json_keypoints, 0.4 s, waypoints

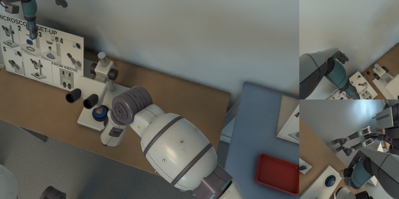R 515 -87 262, 32 53 -78, -90 -7 -42, 18, tips 21 31 153, 23 84 154, 9 56 79. L 666 192 497, 0 0 -100, -100 0 0, 119, tips 21 14 152, 30 -130 154, 6 -130 154. Base. Camera 346 -333 1107, 35 18 -92, 48 -88 1
{"right": {"points": [476.3, -151.3, 355.6, 532.3, -86.1, 269.7, 497.8, -88.9, 253.6], "thumb": [21.3, 31.4, 152.7], "index": [22.7, 83.8, 154.4], "middle": [8.8, 56.0, 78.6]}, "left": {"points": [666.6, 192.4, 616.9, 597.0, 192.4, 497.0, 736.0, 192.4, 496.8], "thumb": [21.5, 13.6, 151.9], "index": [29.9, -129.6, 153.6], "middle": [5.8, -130.1, 154.5]}, "base": [0.0, 0.0, 0.000]}

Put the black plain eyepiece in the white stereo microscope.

{"right": {"points": [410.0, -96.2, 404.3, 470.3, -27.2, 326.0, 451.7, -29.4, 313.1], "thumb": [22.3, 47.8, 148.8], "index": [24.7, 67.8, 150.4], "middle": [8.9, 56.1, 78.5]}, "left": {"points": [666.5, 192.6, 616.8, 596.9, 192.6, 496.9, 735.9, 192.6, 496.8]}}
